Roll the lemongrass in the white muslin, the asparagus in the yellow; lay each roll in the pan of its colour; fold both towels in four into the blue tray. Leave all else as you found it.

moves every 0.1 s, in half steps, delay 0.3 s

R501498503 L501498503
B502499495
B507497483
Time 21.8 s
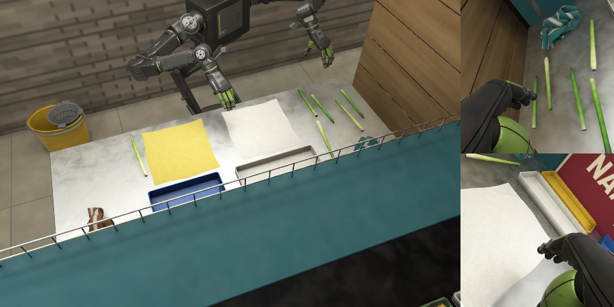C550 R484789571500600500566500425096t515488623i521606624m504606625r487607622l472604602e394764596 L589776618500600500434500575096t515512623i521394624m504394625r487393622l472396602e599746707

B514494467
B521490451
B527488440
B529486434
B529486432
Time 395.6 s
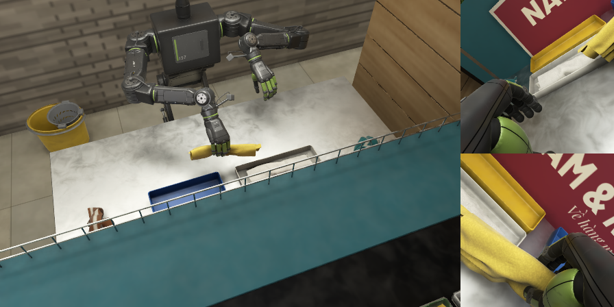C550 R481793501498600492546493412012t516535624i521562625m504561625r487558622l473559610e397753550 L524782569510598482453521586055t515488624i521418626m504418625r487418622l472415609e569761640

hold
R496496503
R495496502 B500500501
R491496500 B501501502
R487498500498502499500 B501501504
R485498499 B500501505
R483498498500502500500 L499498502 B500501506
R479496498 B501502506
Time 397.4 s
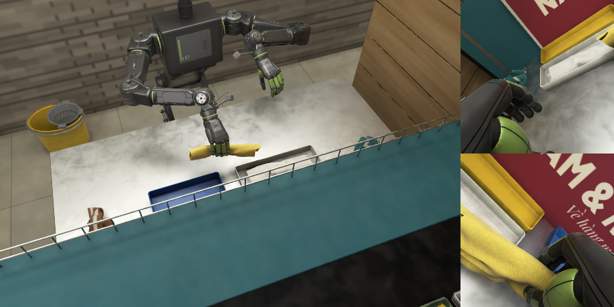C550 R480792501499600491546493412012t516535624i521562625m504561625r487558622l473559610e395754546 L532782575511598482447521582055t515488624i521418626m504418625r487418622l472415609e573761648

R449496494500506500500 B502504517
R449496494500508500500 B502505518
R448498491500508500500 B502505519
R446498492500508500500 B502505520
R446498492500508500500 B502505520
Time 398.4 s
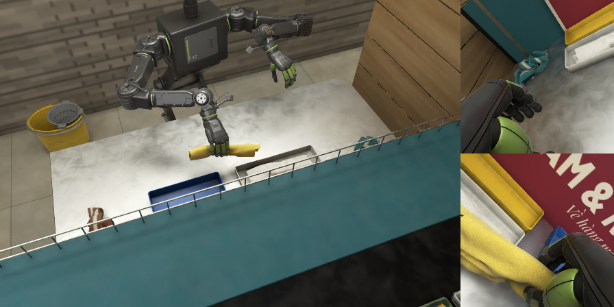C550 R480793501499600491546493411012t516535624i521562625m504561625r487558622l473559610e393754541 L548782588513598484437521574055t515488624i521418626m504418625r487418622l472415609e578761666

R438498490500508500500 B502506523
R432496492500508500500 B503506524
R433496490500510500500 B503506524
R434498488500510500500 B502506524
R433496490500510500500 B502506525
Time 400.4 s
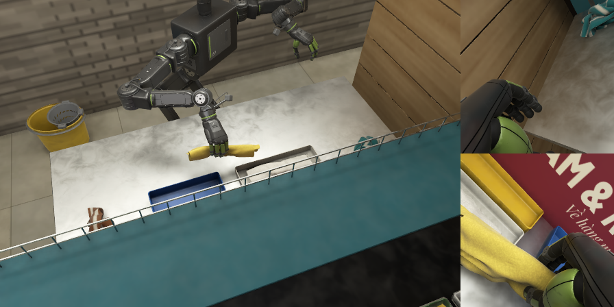C550 R480793501499600492546493411012t516535624i521562625m504561625r487558622l473559610e394756543 L579781632518598490414521547055t515488624i521418626m504418625r487418622l472415609e580761717

R438496493500508500500 B502506522
R441496492500508500500 B502506522
R443496493500508500500 B502506521
R445496494500508500500t499498501i499500500m500496501r500494500l500494500e463504528 B503505520
R446496492500508500500e466506527 B503505520
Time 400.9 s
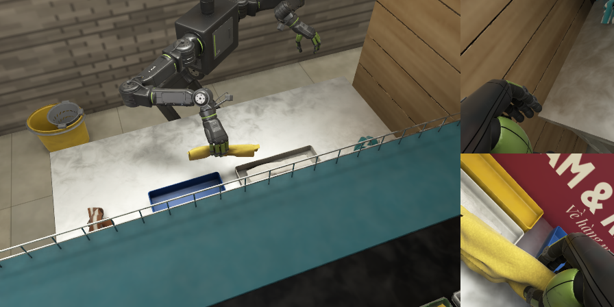C550 R480793501499600491546493412012t516535624i521562625m504561625r487558622l473559610e395755547 L584781645519598492410521539055t515488624i521418626m504418625r487418622l472415609e577761729

R450498492500508500500m500495500r500494499l500494499e468504526 B502505519
R452498493500508500500i501500500m500494500r500494499l500495499e470502527 B502505518
R453496496500508500500m500494499r500494500 B502504517
R455496495500506500500m500493499 B502504517
R456496493500506500500t499503499m500493499 B501504516
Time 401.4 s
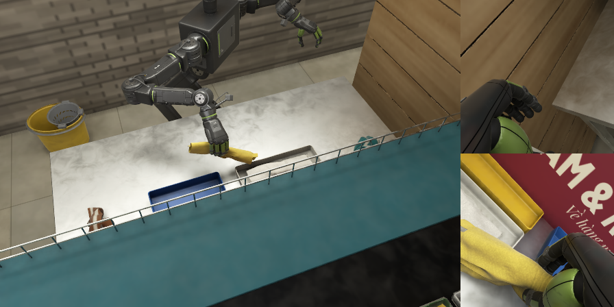C550 R480793501499600492546493412014t516531625i520563626m504558626r487552622l472553609e397756551 L588781656520598493408521532055t515488624i521418626m504418625r487418622l472415609e574761739

R458496494500506500500m500493499 B501504515
R462496496499506502500t499508498i500498499m500497498r500504500l500504500 B502503514
R465498498499506502500t499513497i500496499m501496497l500503500 B502503513
R469498495500506500500t500517496i499494499m501495497 B501503512
R471498496500504500500 B501503511
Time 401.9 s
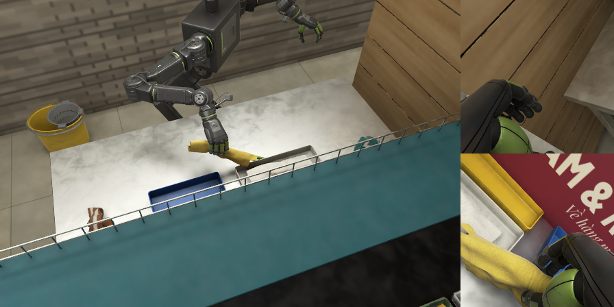C550 R480793501499600492546493412014t516529625i521563626m503553627r487547622l472549609e398756555 L590781665520598494406521526055t515488624i521418626m504418625r487418622l472415609e571761747

R474496498500504500500 B501503510
R476496499t499513496i500496498m501492496r500499500e486506513 B501503509
R480496499500502500500m501491496l500499500e487506511 B501502508
R483498498500504500500i500496499e492506511 B501501507
R486498497 B501501506
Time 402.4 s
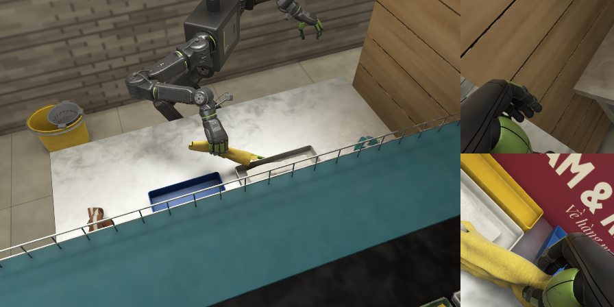C550 R480793501498600492546493411008t517535625i520559625m504556628r487551622l472552609e400756558 L591781672521598495405521522055t515488624i521418626m504418625r487418622l472415609e569761753

R488498498 B501501505
R491496500 B500501504
R495496502
R496496503 B500501501
R497498501500502500500
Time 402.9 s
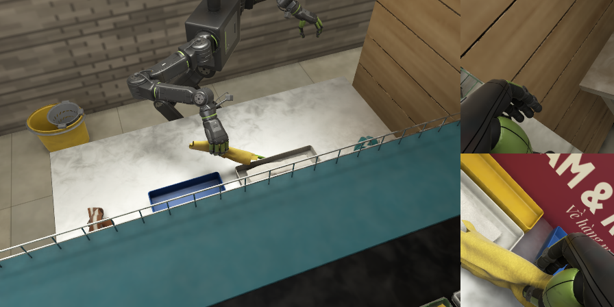C550 R480793501499600492546493412007t517535625i521559625m504555628r487550622l472551609e401757559 L592781675521598496404521519055t515488624i521418626m504418625r487418622l472415609e568761755

R501498503
hold
hold
hold
hold
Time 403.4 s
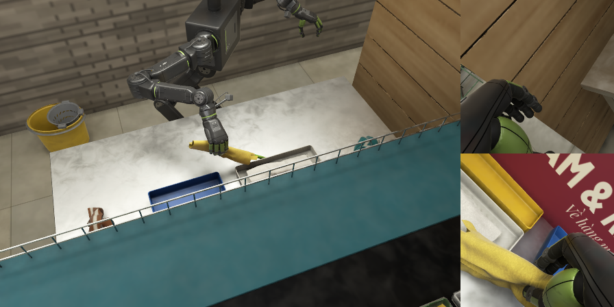C550 R480793501499600492546494411007t517535625i521558625m504555628r487550622l472551609e401756560 L592781676521598496404521519055t515488624i521418626m504418625r487418622l472415609e567761756

hold
R500500509501500498500
R498502517502498496500
R497506523505496496500
R496508529505496494500
R496510534506496492500
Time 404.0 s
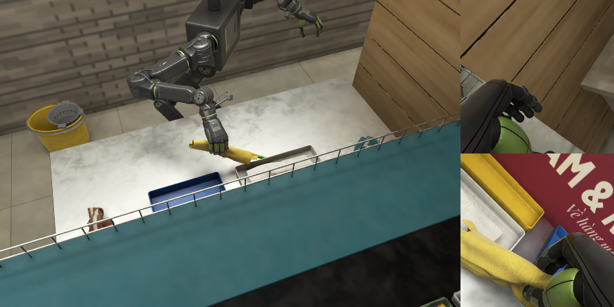C550 R480793503500600493546494412007t517535625i521558625m504555628r487550622l472551609e400757561 L592781676521598496404521519055t515488624i521418626m504418625r487418622l472415609e567761756

R494510537507496490500
R496512538507494490500
R496512538508494493500e482514527
R498514538508496493500
R499514536507496495500
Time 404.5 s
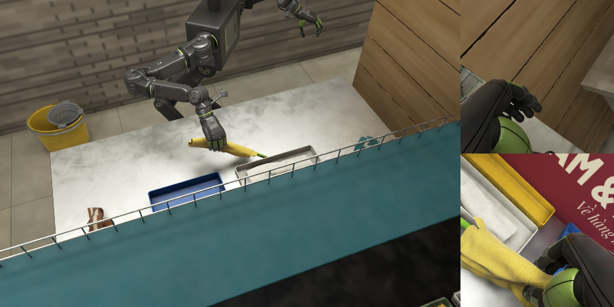C550 R479797511508600499550495413007t517535625i521558625m504555628r487550622l472551609e395758567 L592781676521598496404521519055t515488624i521418626m504418625r487418622l472415609e567761756

R501516537505496496500
R503516538504496497500
R504516536504496497500
R502518535505496498500
R502518535505496498500e492510516
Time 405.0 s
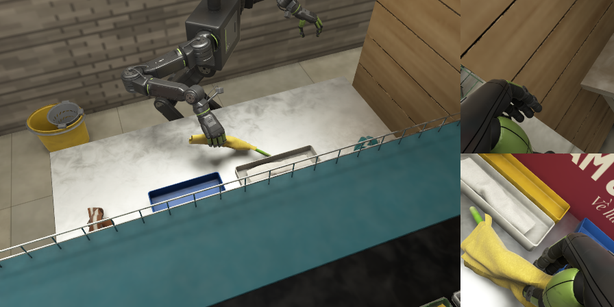C550 R479801520512599504553497415007t517535625i521558625m504555628r487550622l472551609e392760572 L592781676521598496404521519055t515488624i521418626m504418625r487418622l472415609e567761756

R503518533504496497500
R506518528503496499500
R508522520502496501500
R510522507501498503500
R508522497498498504500
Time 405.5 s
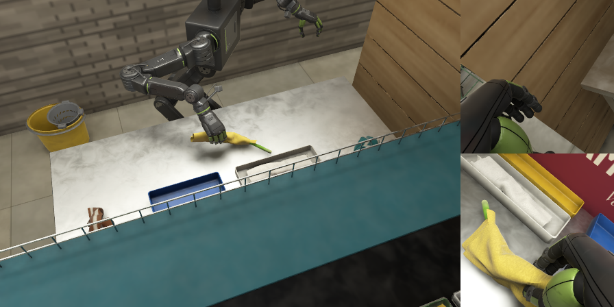C550 R479806529514599508556499417006t517535625i521559625m504555628r487550622l472551609e389762577 L592781676521598496404521519055t515488624i521418626m504418625r487418622l472415609e567761756

R509520491497498505500
R508518489497500505500
R508518489497502505500
R507518490495500504500e510510485
R507516490497500505500
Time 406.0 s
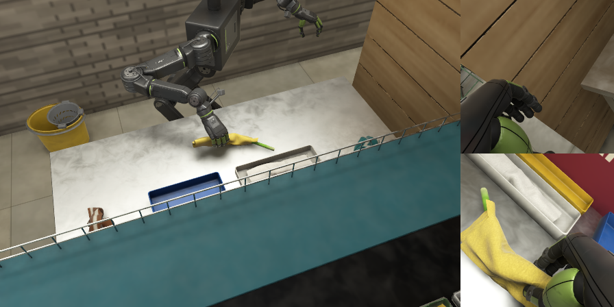C550 R481813529510599508557501418005t517536624i521558625m504554627r487550622l472551609e391761573 L592781676521598496404521519055t515488624i521418626m504418625r487418622l472415609e567761756

R506512492497500505500
R505510494
R505508496
R503504499499500502500
Rt499510497
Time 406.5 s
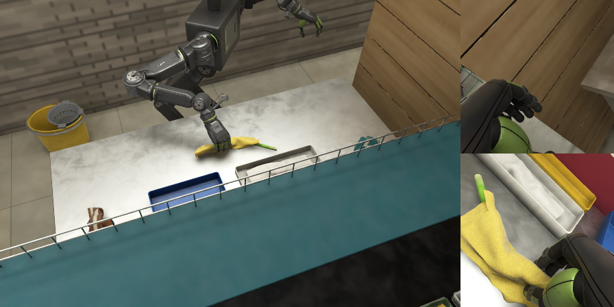C550 R483817527506600505557501418004t517537624i521558625m504553627r487550622l472551609e393762570 L592781676521598496404521519055t515488624i521418626m504418625r487418622l472415609e567761756

Rt499507498i500498499m500494497
Rt499508498
Rt499509497i500497499
hold
R500498500t499508498i500498500
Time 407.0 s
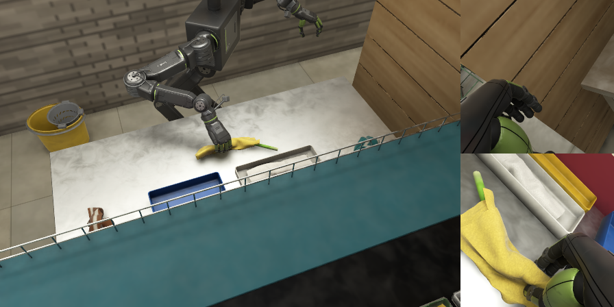C550 R483818526505600505557501418004t517537624i521558625m504553627r487550622l472551609e394762569 L592781676521598496404521519055t515488624i521418626m504418625r487418622l472415609e567761756

hold
Rt499509497i500497499
R502500501t499511496i500495498m500493497r500499499
R502498501
Ri500496499
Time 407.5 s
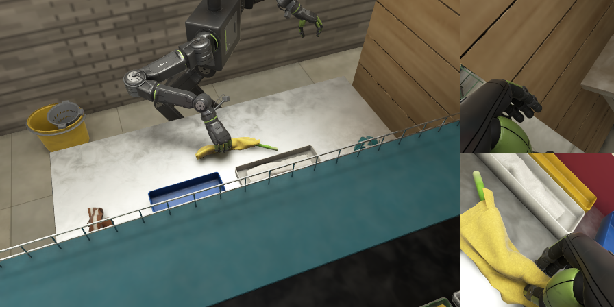C550 R483818526505600505557501418004t517537624i521559625m504553627r487550622l472551609e394762569 L592781676521598496404521519055t515488624i521418626m504418625r487418622l472415609e567761756

hold
hold
hold
R499500502500502500500t499509498m501495498r501500500l500501501
R499500502499504502500t499503499i500499499m501501498r500505501l499505501
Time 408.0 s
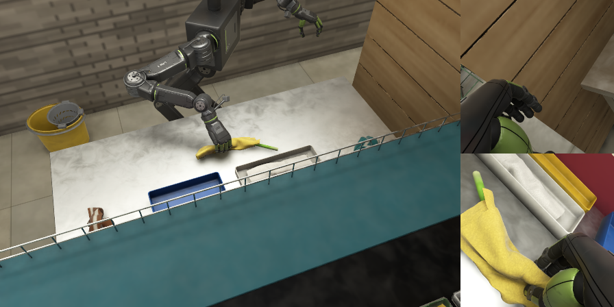C550 R483818526505600505557501418003t517537624i521558625m503552627r487549621l472551609e394762568 L592781676521598496404521519055t515488624i521418626m504418625r487418622l472415609e567761756

R501500503499506502500t498498500i500501500m501507499r500508500l500509500
R502498501497508501500t498496500i500502500m501508499r500507499
R500496500497508501500t498492500i500506500m501510499r500510500l500508500
R500494500499508502500t499493500m500506500l500507500
R502494501499506502500t500493500i500506500m500506500r500509500l500508500
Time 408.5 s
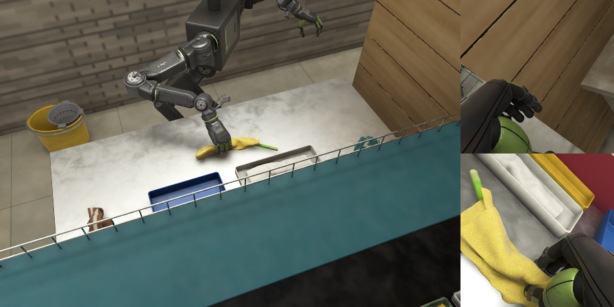C550 R483818527505600504554501416008t516536624i521560625m504557626r487555621l472558609e394762568 L592781676521598496404521519055t515488624i521418626m504418625r487418622l472415609e567761756

R501496503499506502500t500495500i500505500m500505500r500507500l501507500
R499498502t500495500i500505500m500506500r500506500l501507500
R499498502500504500500t500496500i500504500m500505500r500505500l500505500
R497498501500504500500t500495500i500505500m500505500r500505500l500505500
R499496502500504500500t500495500i500505500m500505500r500505500l500505500
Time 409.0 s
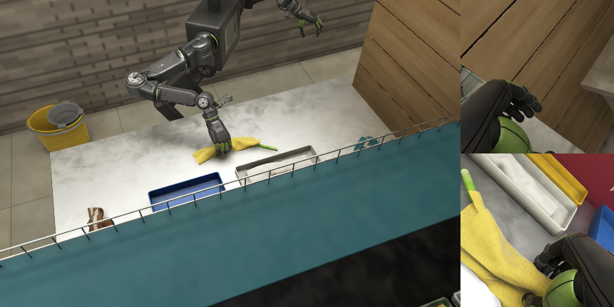C550 R483817526504600503549501413027t515526624i521568625m504568625r487568621l473570609e395762567 L592781676521598496404521519055t515488624i521418626m504418625r487418622l472415609e567761756

R500496500499504502500t500494500i500506500m500505500r500505500l500506500
R500498500499504502500t501495500m500505500r500505500l500505500
R499498502500504500500t501494500i500505500m500505500r500505500l500505500
R499498502500504500500t500495500i500504500m500505500r500505500l500504500
R497496501499504502500t500495500i500505500m500505500r500505500l500504500
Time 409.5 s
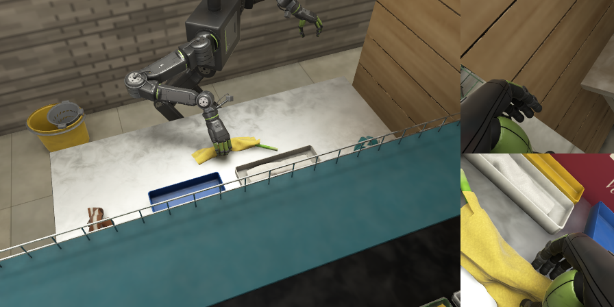C550 R482817526503600502545501411043t514518624i521576625m504576625r487576622l473579609e395762567 L592781676521598496404521519055t515488624i521418626m504418625r487418622l472415609e567761756

R499496502499504502500t500495500i500505500m500504500r500505500l500504500
Rm500503500l500503500
R500498500500502500500
hold
hold
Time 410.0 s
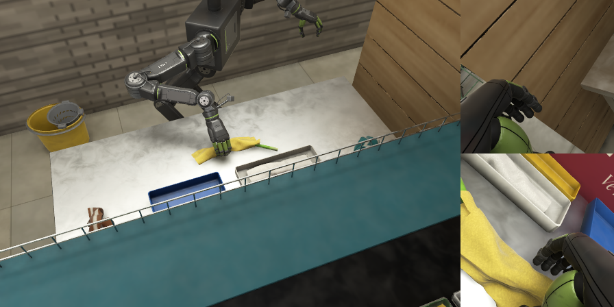C550 R482817526503600502542501409058t515510624i521583625m504583625r487584622l472586609e395762567 L592781676521598496404521519055t515488624i521418626m504418625r487418622l472415609e567761756

hold
hold
hold
R504498505
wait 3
R502498501
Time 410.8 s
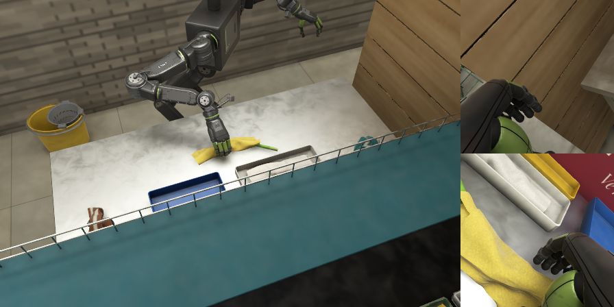C550 R482817527503600502541501409061t515509624i521584625m504584625r487585621l472587609e396762566 L592781676521598496404521519055t515488624i521418626m504418625r487418622l472415609e567761756

R506498501 B500500499
R508498502500498500500 B500500497
R511500501 B500500495
R512500502500498500500e507504490 B500500493
R517498502500496500500e511508488 B500500492
R521498504500496500500 B500500490
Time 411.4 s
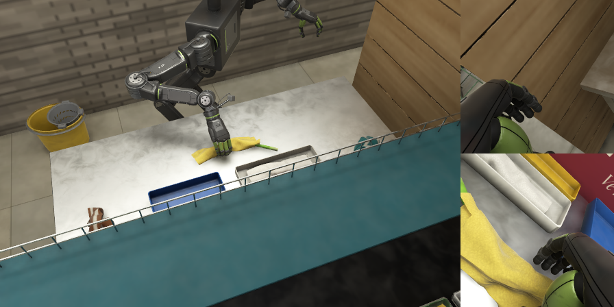C550 R482817527503600502542501409061t515509624i521584625m504584625r487585621l472587609e396762566 L592781675521598496404521520055t515488624i521418626m504418625r487418622l472415609e568761756

R523498503500496500500 B500500489
R525498504500494500500 B500500487
R529498504500494500500 B500500486
R531498505500494500500 B500500484
R534498504500494500500 B500500483
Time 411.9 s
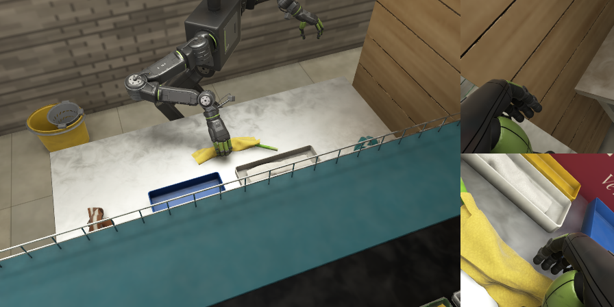C550 R483817527503600502542501409061t515509624i521584625m504584625r487585621l472587609e396763564 L592781671520598495405521523055t515488624i521418626m504418625r487418622l472415609e570761753

R536498505500492500500 B500500482
R538500504500492500500 B500500481
R540500505500492500500 B500500480
R542498506500492500500 B500500479
R542498506500492500500e529504470 B500500479
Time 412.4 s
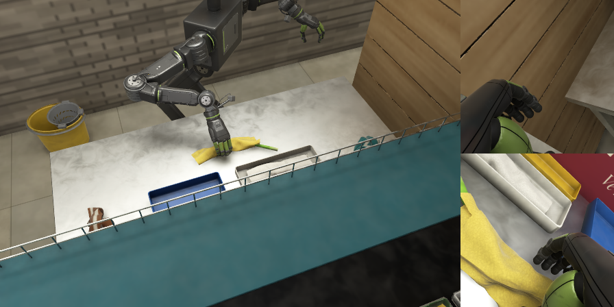C550 R483817527503600502542501409061t515509624i521584625m504584625r487585621l472587609e395761561 L592781662520598494407521530055t515488624i521418626m504418625r487418622l472415609e577761745

R544498507500490500500 B500500478
R546496506498490499500 B500500477
R548498507500490500500 B500500476
R548498507500490500500 B500500476
R548498507500490500500 B500500476
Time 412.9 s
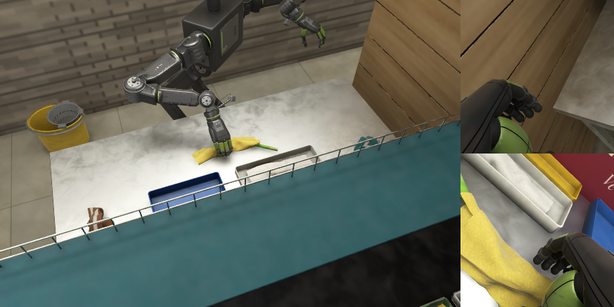C550 R483817527502600502542501409061t515509624i521584625m504584625r487585621l472587609e395761559 L591781653520598492409521536055t515488624i521418626m504418625r487418622l472415609e581761738

R548498507501490498500 B500500475
R548498507501490498500 B500501475
R548498507498490499500 B500501475
R548498507498490499500 B500500476
R546498506500490500500 B500500476
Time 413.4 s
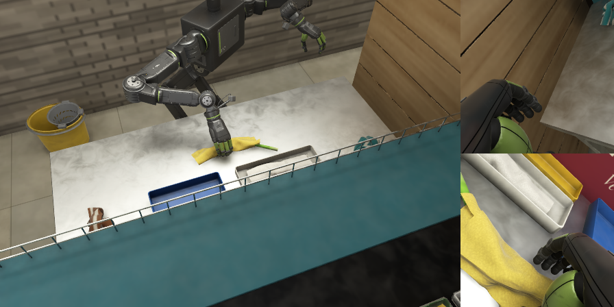C550 R483817527503600503542501409061t515509624i521584625m504584625r487585621l472587609e395759556 L590781642519598490413521545055t515488624i521418626m504418625r487418622l472415609e587761728

R546498506500490500500 B500500476
R545496508500490500500 B500500476
R544496507500492500500 B500500477
R544498507500492500500 B500500478
R542498506500492500500 B500500479
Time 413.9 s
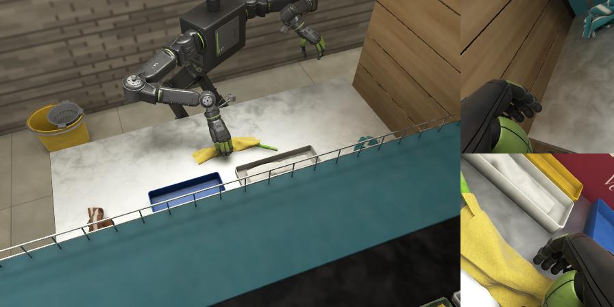C550 R483817527503600502543501409061t515509624i521584625m504584625r487585621l472587609e395756555 L587781631518598489418521553055t515488624i521418626m504418625r487418622l472415609e593761714

R539498507500492500500 B500500480
R537498508498492499500 B500500480
R535498507498492499500 B500500481
R533496506500492500500 B500500483
R531496505500494500500e528488485 B500500484
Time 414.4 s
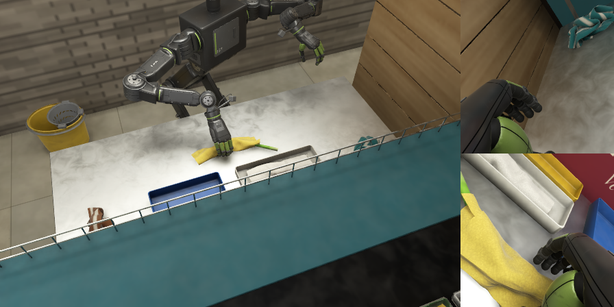C550 R483817527502600502542501409061t515509624i521584625m504584625r487585621l472587609e396755555 L584781622517598487422521559055t515488624i521418626m504418625r487418622l472415609e597761705

R529498504500494500500 B500500485
R525498504 B500500487
R522498505501496498500 B500500489
R519498503499496497500 B500500490
R516498504498496499500 B500500491
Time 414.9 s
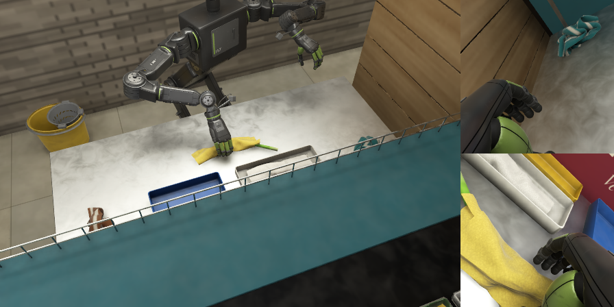C550 R483817526502600502542501409061t515509624i521584625m504584625r487585621l472587609e396753555 L581781616516598486426521563055t515488624i521418626m504418625r487418622l472415609e598761698

R513498505500496500500 B499500493
R510496503 B499500494
R505496503 B500500496
R504498502
hold
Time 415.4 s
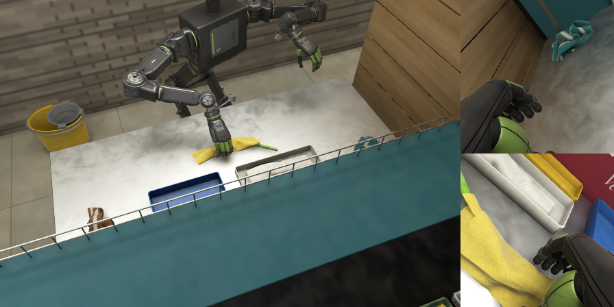C550 R483817527503600502542501409061t515509624i521584625m504584625r487585621l472587609e396753556 L579781612515598486428521566055t515488624i521418626m504418625r487418622l472415609e599761693

hold
hold
R496496500 L492502489500504500500i500501500r500501500
R492496498l500501500 L486508475502508501500t500499500l500501500
R488496496497498501500 L480514460501512503500t501494500i500503500m500501500
